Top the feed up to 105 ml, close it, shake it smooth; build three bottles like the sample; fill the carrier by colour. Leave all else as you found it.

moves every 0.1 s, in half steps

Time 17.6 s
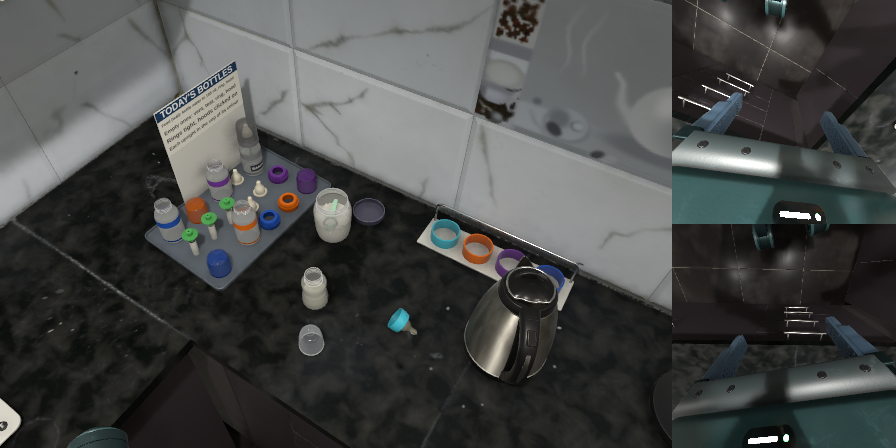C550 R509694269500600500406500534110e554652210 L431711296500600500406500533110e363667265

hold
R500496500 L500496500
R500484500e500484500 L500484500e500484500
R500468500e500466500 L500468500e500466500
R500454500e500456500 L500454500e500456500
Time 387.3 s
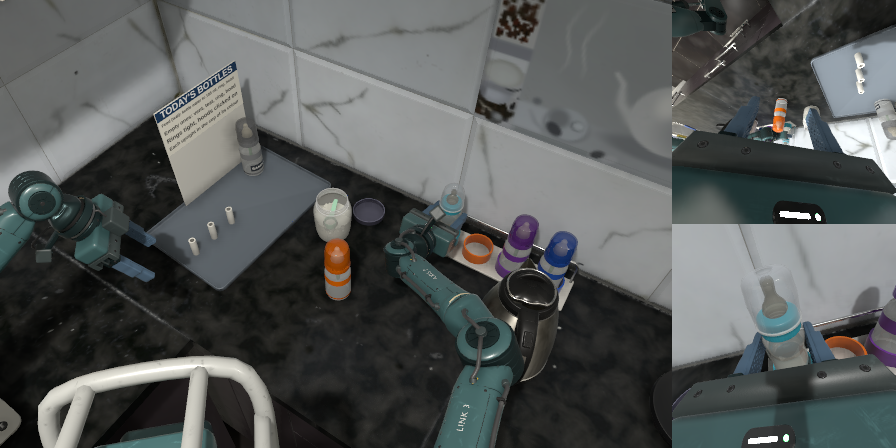C550 R559727449559525577579501439052e553686342 L415690389549587510481500598065e348673329

R503498498
R502498496
R502502496
R502510499
R500510500
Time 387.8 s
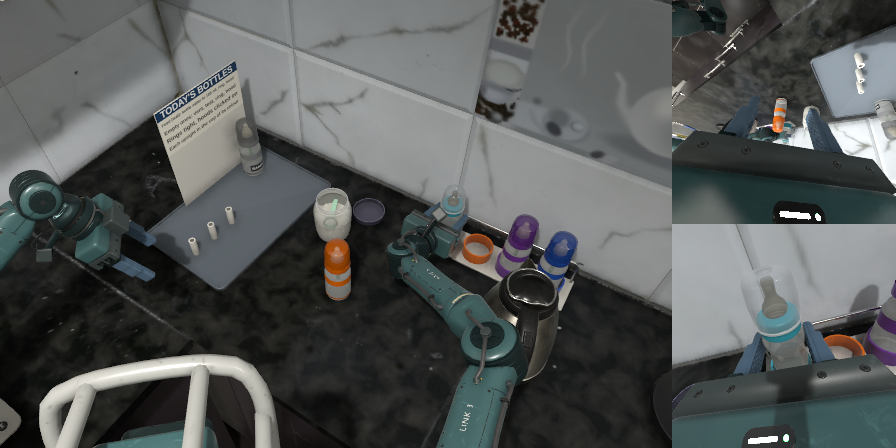C550 R560728448559526577579500439052e554686341 L415690390549587509481500598065e348673329

hold
R500500500
hold
hold
hold
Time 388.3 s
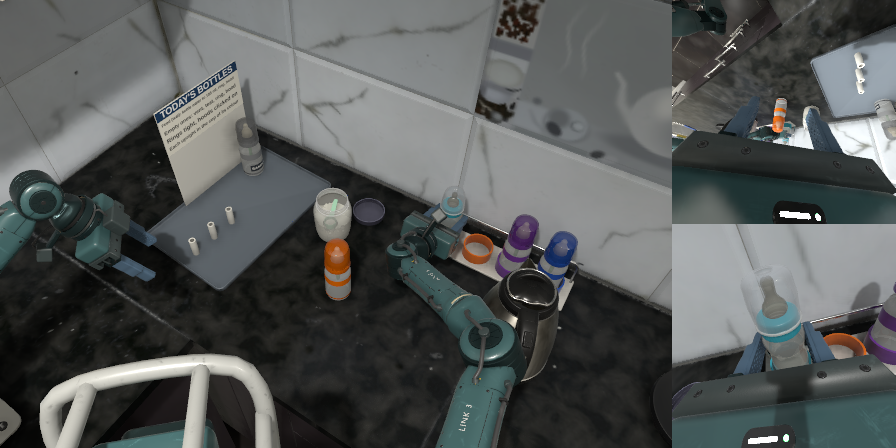C550 R560729448559526577580500439052e553686342 L415690390549587509481500598065e348673329

R499510498
R500522500
R500528500
R500524500500500500512
R500514500
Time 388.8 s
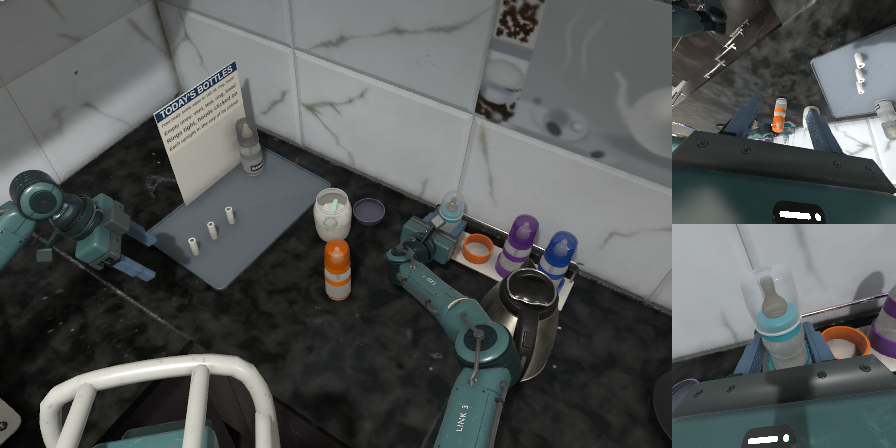C550 R560733448559525577579500439052e552689342 L415690390549587509481500598065e348673329

hold
hold
hold
hold
R500500500
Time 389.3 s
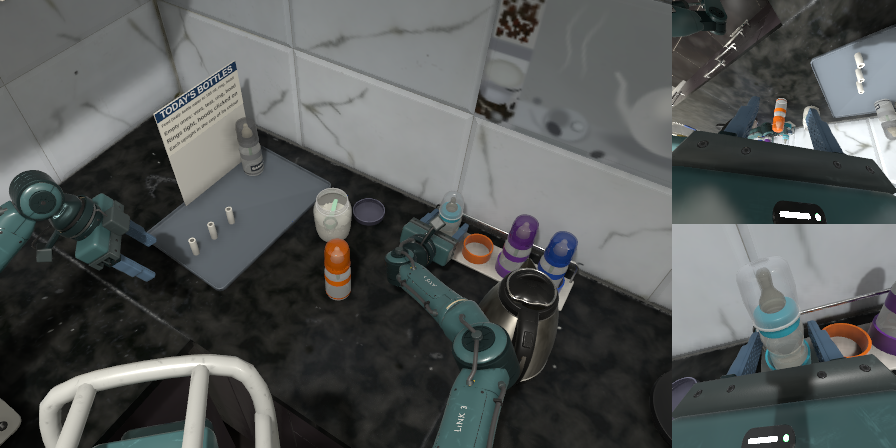C550 R560734448559526577579500439064e552690342 L415690390549587509481500598065e348673329

hold
hold
R486494483
R473488465
R468484456e524472491
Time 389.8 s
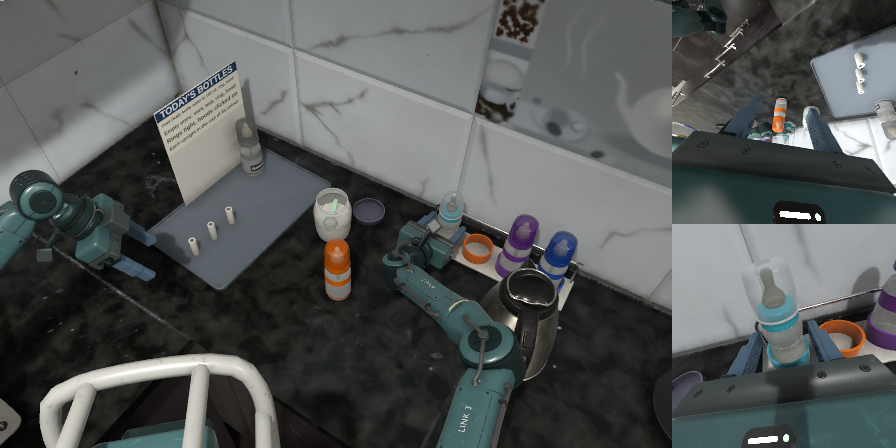C550 R557733445559526577580500439064e554688341 L415690390549587509481500598065e348673329

R468486456500500500510
R461484454496496501500
R455476446490492503500
R442462436482482504500
R430450431474472505500
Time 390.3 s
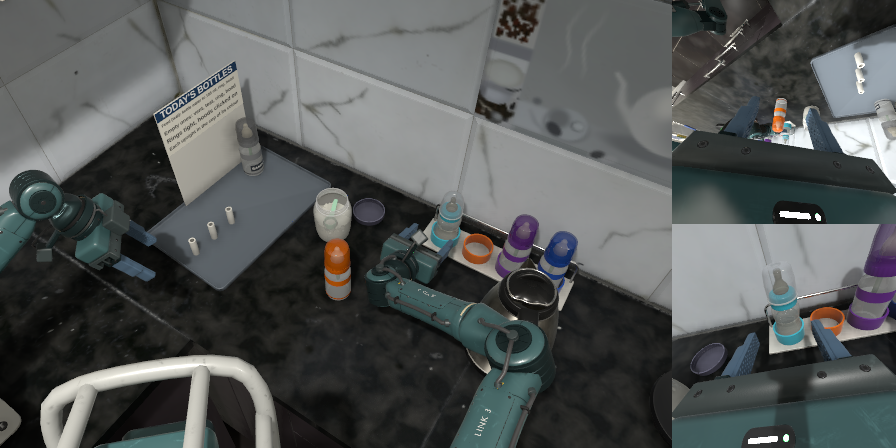C550 R545727431552532579584498445074e563679337 L415690390549587509482500598065e348673329

R423444428468462508500
R422442427466456509500
R416442426466452509500
R411442430468450508500e531446458
R409448442472454509500e512450473
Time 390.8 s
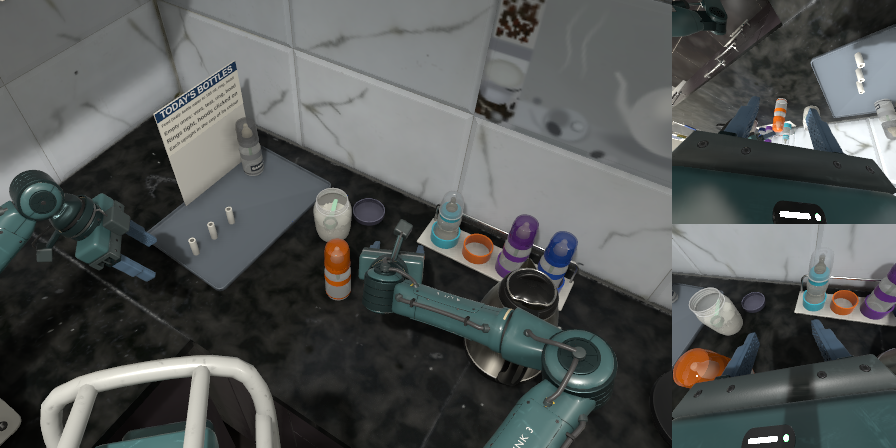C550 R523712411517558580598493484074e574664325 L415690390549587509482500598065e348673329

R405456458476458509500
R401468481481462508500
R404478502485470507500
R426490515491480505500
R449500520495486504500
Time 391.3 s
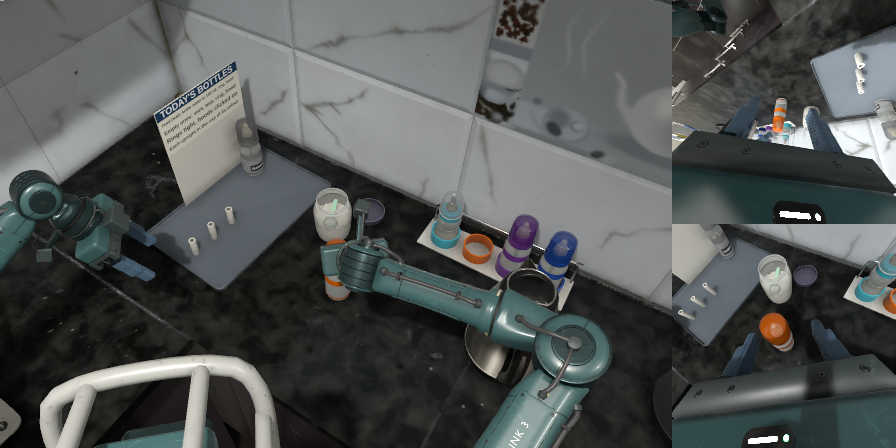C550 R500704407490570571599499515074e568658328 L415690390549587509481500598065e348673329

R476502514
hold
R500500500500500500500
hold
hold
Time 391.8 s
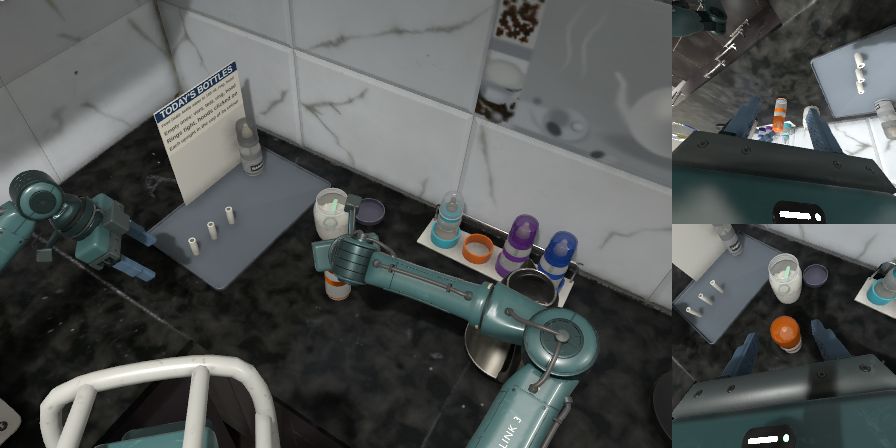C550 R496704408487571569598500518074e566658330 L415690390549587510481500598065e348673329

R498522507
R494544515
R493554521
R495550522
R495546519
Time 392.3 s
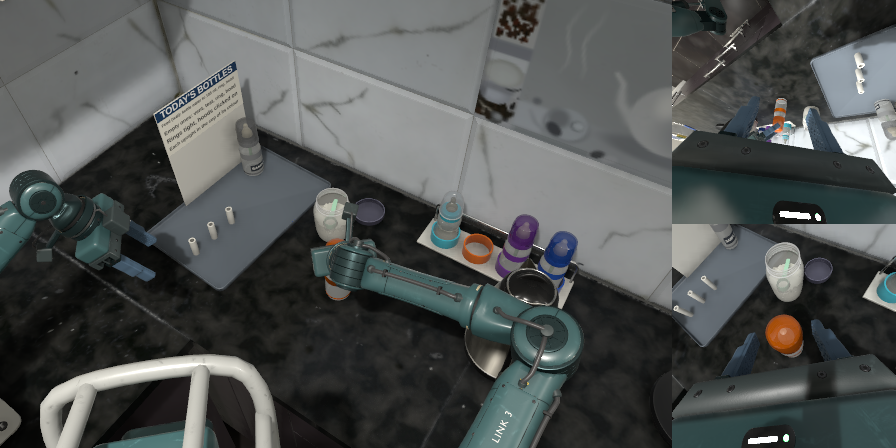C550 R495714412487571569598500518074e564663333 L415690390549587509481500598065e348673329

R497538515e489514511
R498522507
hold
R500500500
R500500500500500500492
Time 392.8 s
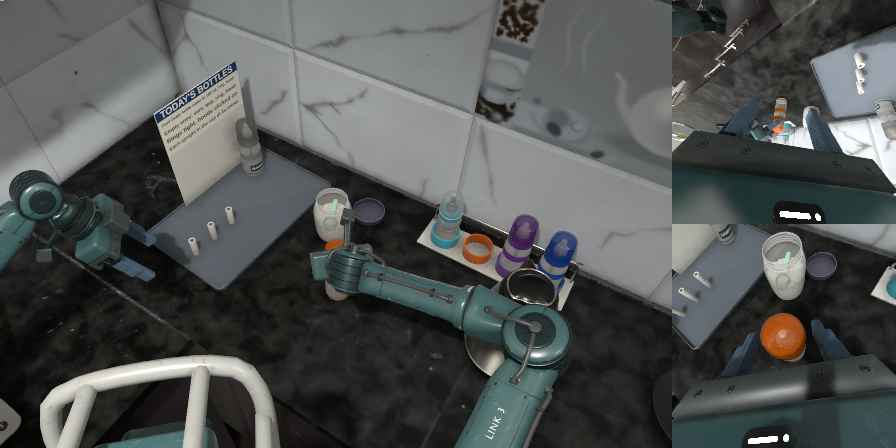C550 R495719414487571570598500518074e562665335 L415690390549587510481500598065e348673329

hold
R500500500500500500492
R500500500500500500492
R500500500500500500492
R500500500500500500492
